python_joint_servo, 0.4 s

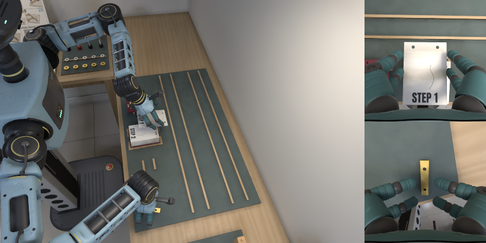R joints 65 89 -78 124 -98 79 -34, 362 -360 839, 0 0 -100, -35 -94 0, 25, tips 19 -20 109, 19 21 109, -19 20 109, -19 -20 109. L joints 101 15 -102 109 -108 80 7, 450 -20 913, 42 0 -91, 0 -100 0, 74, tips 19 45 131, 19 -45 131, -19 -48 131, -19 48 131. Torso joints 640. Base. Camera 384 -607 1711, 17 55 -82, 97 -23 5
right.servo_j([1.138, 1.559, -1.364, 2.169, -1.708, 1.385, -0.590])
right.gripper.move(0.025)
right.move_thumb(0.019, -0.020, 0.109)
right.move_index(0.019, 0.021, 0.109)
right.move_middle(-0.019, 0.020, 0.109)
right.move_ring(-0.019, -0.020, 0.109)
left.servo_j([1.762, 0.264, -1.782, 1.906, -1.890, 1.392, 0.124])
left.gripper.move(0.074)
left.move_thumb(0.019, 0.045, 0.131)
left.move_index(0.019, -0.045, 0.131)
left.move_middle(-0.019, -0.048, 0.131)
left.move_ring(-0.019, 0.048, 0.131)
torso.move(0.640)
base.move(0.000, 0.000, 0.000)

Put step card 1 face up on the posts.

right.servo_j([1.138, 1.558, -1.363, 2.170, -1.708, 1.385, -0.589])
right.move_thumb(0.019, -0.021, 0.109)
right.move_index(0.019, 0.020, 0.109)
right.move_middle(-0.019, 0.020, 0.108)
right.move_ring(-0.019, -0.021, 0.110)
left.servo_j([1.733, 0.163, -1.770, 1.930, -1.880, 1.435, 0.240])
left.move_thumb(0.019, 0.046, 0.131)
left.move_index(0.019, -0.046, 0.131)
left.move_middle(-0.019, -0.033, 0.131)
left.move_ring(-0.019, 0.033, 0.131)
